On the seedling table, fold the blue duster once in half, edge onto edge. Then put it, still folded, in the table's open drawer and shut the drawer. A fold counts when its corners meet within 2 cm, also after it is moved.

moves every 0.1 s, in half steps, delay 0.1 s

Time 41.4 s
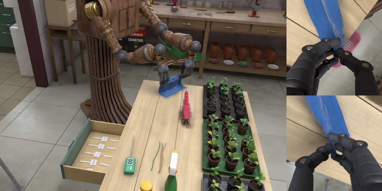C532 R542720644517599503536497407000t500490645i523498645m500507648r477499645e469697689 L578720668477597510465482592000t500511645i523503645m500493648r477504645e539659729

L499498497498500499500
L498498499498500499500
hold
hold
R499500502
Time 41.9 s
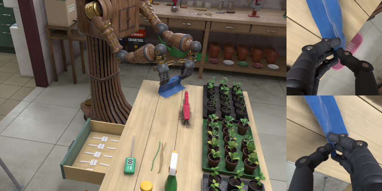C532 R542720643515599501536496407000t500490645i523498645m500507648r477499645e469696689 L578720667477597509465483592000t500511645i523503645m500493648r477504645e539659729

R497500501 L497498501
R497500501
R498500499
R498500499
hold
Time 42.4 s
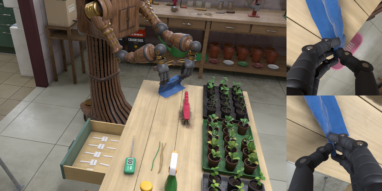C532 R542720644515599501536496407000t500490645i523498645m500507648r477499645e469697689 L578721667477597509465483592000t500511645i523503645m500493648r477504645e539659729

hold
R504508495499498502500 L500508500498498499500
R510520491499496504500 L503518499497496497500
R515528489500492506500 L506530500495492496500
R516532485499492508500 L507536498493490495500
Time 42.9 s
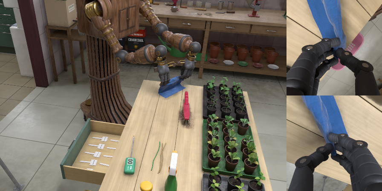C532 R543724642513599501538496408000t500490645i523498645m500507648r477499645e470696687 L578723666478597507463485592000t500511645i523503645m500493648r477504645e538661730

R516534485497492507500 L508536497495490496500
R513534488497492507500 L505534498495492496500
R511532487498492506500 L503530497495492496500
R511532489500492506500 L503532499495492496500
R510530491500492506500 L503530497493494495500
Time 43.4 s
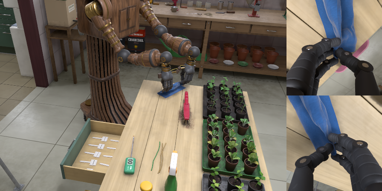C532 R547733638505600501546498411000t500490645i523498645m500507648r477499645e474692684 L580733665482598501454491589000t500511645i523503645m500493648r477504645e538664732

R510530491498494506500 L503530499495494496500
R507526492498496506500 L503524499497494497500
R504518495499496504500 L500518500497496497500
R501508498 L499508502
R502502501 L501502503
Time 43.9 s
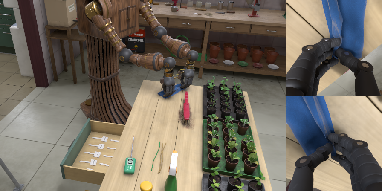C532 R548740636500600500550500413000t500490645i523498645m500507648r477499645e476690682 L580740665485599496450496587000t500511645i523503645m500493648r477504645e537667733

L504500501
R502500501
hold
hold
hold
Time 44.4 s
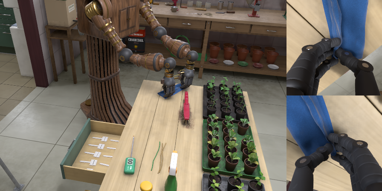C532 R549741636500600500550500413000t500490645i523498645m500507648r477499645e476690682 L581740665485599496450496586000t500511645i523503645m500493648r477504645e537667734

hold
Lt500491496i500501500
Rt500503498i500506501m500497498r500506501 Lt500496498i500495501m500504498r500494501
Rt500495499i500515502m500506498r500515501 Lt500504500i500485502m500494499r500484502
Rt500490500i500518502m500512499r500517501 L498498499t500509500i500480501m500488499r500484501
Rt500489500i500516501m500512499r500515501 Lt500511500i500483501m500487499r500483501
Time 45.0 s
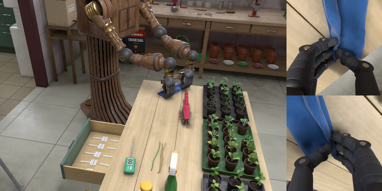C532 R549740636500600500550500413007t500487644i523509646m500511646r477510646e476690682 L581740665485599496450496586007t500513645i523491646m500489647r477492646e537667734

Rt500492501 Lt500508500m500491499
Rt500496500 Lt500504500m500496500
R499498502m500501500r500502500 Lm500499500r500497500
L499498502
L498500499
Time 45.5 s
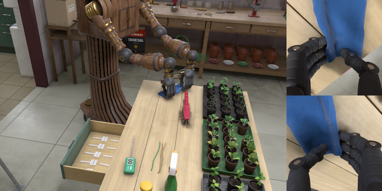C532 R549740636500600500550500413022t500479645i523519646m500519646r477518646e476690682 L581740665485599496450496586023t500521645i523481647m500481647r477482646e537667734

R499496497t500495500i500506500m500505500r500506500 L499498497t500505500i500495500m500496500r500495500
R498480499t500493500i500507500m500507500r500507500 L501486498499500504500t500507500i500493500m500493500r500493500
R500466500 L501472503498500506500m500494500
R500456500 L504454506497500503500r500496500
R498456499r500502500 L508440512494500500500
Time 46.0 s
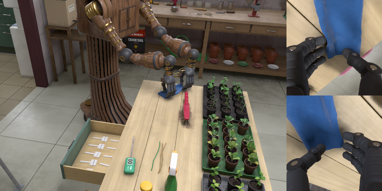C532 R549734636500600500550500413035t500473645i523526646m500526646r477525647e477690681 L581734665483598494450496587035t500527645i523475647m500475647r477475646e537668734

R496468499 L521430523491498496500
R494482498 L530426533490498492500
R493488495 L536426541490500488500
R493492495500498500500 L535430549489500483500
R493494497500492500500 L531436561489498483500
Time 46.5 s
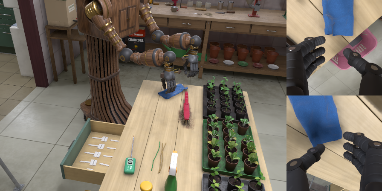C532 R548729635500600500551500414036t500472645i523526646m500526646r477526647e477690680 L590715675492598484450510586036t500528645i523474647m500474647r477474647e534678741

R494496500500482500500 L525444569487498482500
R493498506503464499500 L518450577488500481500
R496500511503446499500 L518458584490500481500
R499504515503434499500 L519462586490498481500
R500506517503426499500 L517464585487498482500
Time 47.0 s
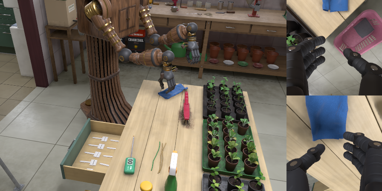C532 R546729636501600502580501440036t500472645i523526646m500526646r477526647e476690681 L596701696510596473452529583036t500528645i523474647m500474647r477474647e531690755

R500506517503424499500 L515464585487498482500
R497504518503424499500 L514464587489500483500
R496504518503424499500 L513464586491500484500
R494504515503424499500 L513464584492500486500
R494504515503424499500 L516464583492500488500
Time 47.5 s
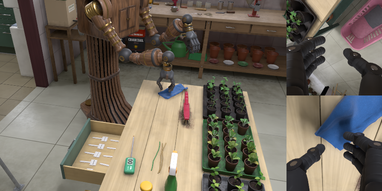C532 R546730641500600504600500502036t500472645i523526646m500526646r477526647e476691684 L599692717525590464457544579036t500528645i523474647m500474647r477474647e534697775

R496506516503426497500 L515466578493500489500
R497506514503430497500 L511470568495500490500
R497502514503440499500 L507476556495500492500
R496502509501458498500 L505482538496500494500
R498502506500474500500 L505490521
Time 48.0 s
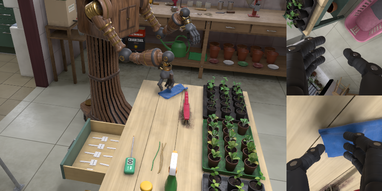C532 R545732645498600506577497564036t500472645i523526646m500526646r477526647e475692687 L603684737534584458462553576036t500528645i523474647m500474647r477474647e546692812

R498502499 L504496506
R499500497500498500500 L503498499500500500500
hold
R500498500
L498502499t500501500i500499500m500499500r500499500
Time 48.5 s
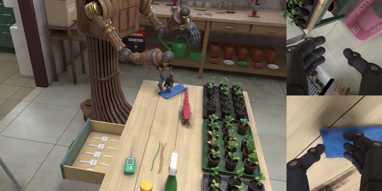C532 R544732645498600506574498568036t500472645i523526646m500526646r477526647e475692687 L604683738534584458462553576036t500528645i523474647m500474647r477474647e547691814

R504498500501500498500 L498508489501498503500
R505500498503500497500 L495514473502498505500
R507500494504500495500 L491524452505496510500
R509500493504500495500 L486534435508496514500
R510500491505500493500 L485542420509494516500
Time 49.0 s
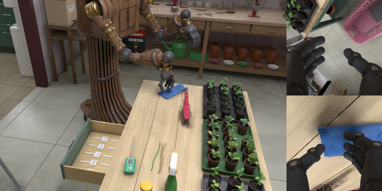C532 R546732644501600508574494567036t500472645i523526646m500526646r477526647e475692685 L602689728528588462457547577038t500528645i523473647m500473647r477473647e541696794

R512498490505500491500 L484546413511494517500
R515498489505502491500 L481546409511494517500
R518498487506502489500 L481546409510494519500
R520498486507500488500 L483548410510494519500
R521500484509500486500 L484548413510494519500
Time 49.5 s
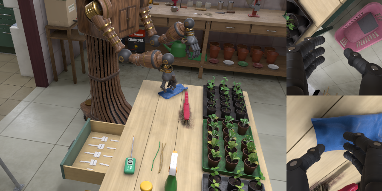C532 R551732641510598514573483566036t500472645i523526646m500526646r477526647e475691679 L597703703513595472445530578038t500528645i523473647m500473647r477473647e530693761

R521502484509500486500 L482550412510494519500
R520502486508500486500 L479550415510494519500
R517504489507502488500 L478554417510494519500
R517506489508502490500 L481556420510494519500
R516506491505500491500 L481556426509494516500
